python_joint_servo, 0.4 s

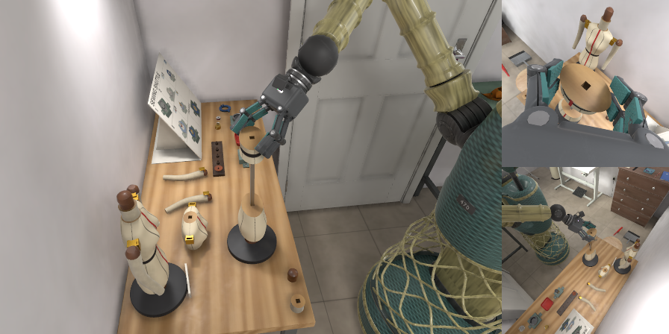R joints 155 37 39 111 -81 -32 -134, 795 -129 1175, 73 29 -62, 38 -93 1, 79. Torso joints 485. Base. Camera 953 426 1614, -20 -71 -67, -96 27 0
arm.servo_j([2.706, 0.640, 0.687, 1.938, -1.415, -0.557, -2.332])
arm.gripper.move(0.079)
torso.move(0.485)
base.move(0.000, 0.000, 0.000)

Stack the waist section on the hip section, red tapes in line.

arm.servo_j([2.699, 0.628, 0.645, 1.971, -1.495, -0.506, -2.253])
arm.gripper.move(0.067)
